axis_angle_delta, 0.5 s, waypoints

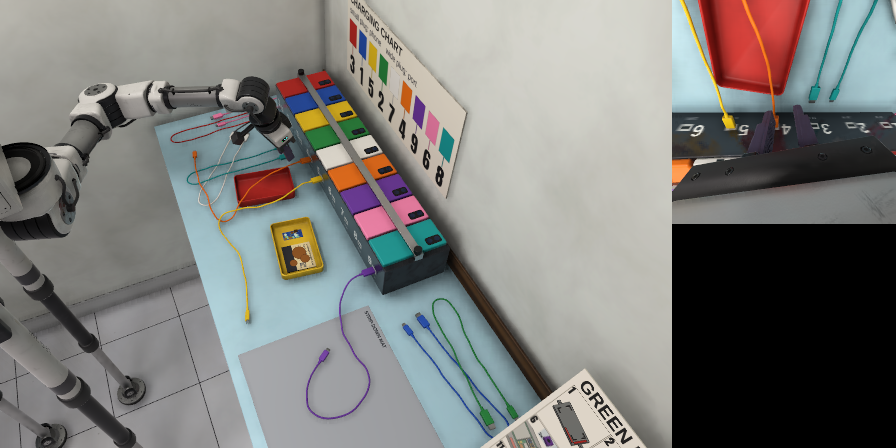R 794 92 878, 30 3 -95, -11 99 0, 27. Base. Camera 368 -815 1799, 34 53 -78, 84 -55 -1

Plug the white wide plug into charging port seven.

position: -3.5 18.2 -1.6; rotation: 0.00 -0.01 1.00 35.4
base: 0.0 0.0 0.0
